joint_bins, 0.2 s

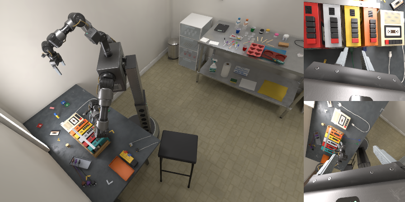R joints 156 -12 -133 85 -26 68 -157, 455 42 657, 0 0 -100, 0 -100 0, 110. L joints 19 43 -72 132 14 -102 93, 360 247 166, 42 22 -88, 54 -84 5, 38. Torso joints 913. Base. Camera -288 1184 1511, 2 -62 -78, -99 8 -10

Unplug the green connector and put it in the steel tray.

128 128 128 127 128 128 128 255 122 116 127 106 131 132 145 89 128 128 128 128
